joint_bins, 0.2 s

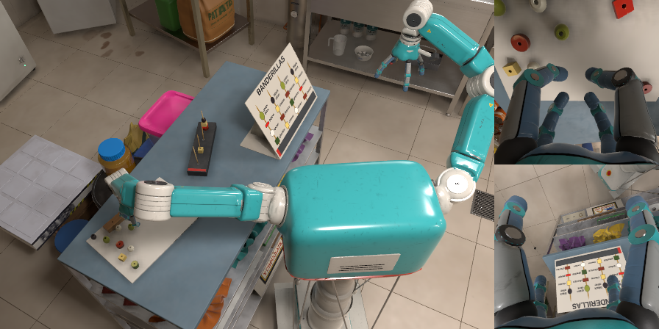R joints 116 55 -69 78 -62 116 146, 439 -204 435, 0 0 -100, 0 100 0, 126, tips 0 -73 123, 72 0 123, 0 72 123, -72 0 123. L joints 49 132 -95 98 -55 54 -32, 146 707 107, 1 0 -100, 100 9 1, 32, tips 0 23 123, 23 0 123, 0 -23 123, -23 0 123. Torso joints 481. Base. Camera -608 288 1313, 62 2 -78, -3 -100 -5

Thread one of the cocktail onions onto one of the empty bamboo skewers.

128 128 128 128 128 128 128 255 128 128 128 128 128 128 128 128 128 128 128 128 138 130 98 113 141 122 102 65 128 128 128 128 128 128 128 128 128 128 128 128 129 128 128 128
